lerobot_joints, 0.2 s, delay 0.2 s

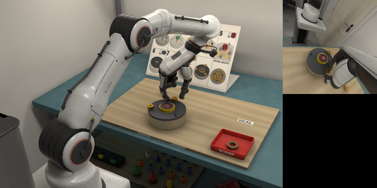R joints 10 44 65 -23 126 171, 618 -33 89, 0 0 -100, -69 73 0, 20, tips 22 37 176, 22 96 178, 9 60 98, -14 57 87, -31 57 79. Torso joints 481. Base. Camera -450 -595 776, 72 49 -49, 53 -85 -6
{"j1.pos": 9.8, "j2.pos": 44.0, "j3.pos": 65.3, "j4.pos": -23.1, "j5.pos": 126.1, "j6.pos": 170.7, "grip.pos": 14, "thumb_x.pos": 21.7, "thumb_y.pos": 37.4, "thumb_z.pos": 176.2, "index_x.pos": 21.8, "index_y.pos": 96.1, "index_z.pos": 177.8, "middle_x.pos": 9.4, "middle_y.pos": 60.4, "middle_z.pos": 97.9, "ring_x.pos": -14.0, "ring_y.pos": 56.7, "ring_z.pos": 87.2, "little_x.pos": -30.8, "little_y.pos": 56.6, "little_z.pos": 79.2, "t1.pos": 481.3, "forward.pos": 0.0, "left.pos": 0.0, "turn_left.pos": 0.0}

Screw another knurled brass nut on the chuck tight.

{"j1.pos": 7.0, "j2.pos": 46.1, "j3.pos": 60.2, "j4.pos": -37.1, "j5.pos": 137.5, "j6.pos": 152.6, "grip.pos": 15, "thumb_x.pos": 21.7, "thumb_y.pos": 36.4, "thumb_z.pos": 176.2, "index_x.pos": 21.0, "index_y.pos": 96.6, "index_z.pos": 177.8, "middle_x.pos": 8.9, "middle_y.pos": 60.3, "middle_z.pos": 103.8, "ring_x.pos": -14.1, "ring_y.pos": 57.7, "ring_z.pos": 93.1, "little_x.pos": -30.8, "little_y.pos": 56.6, "little_z.pos": 81.2, "t1.pos": 481.3, "forward.pos": 0.0, "left.pos": 0.0, "turn_left.pos": 0.0}
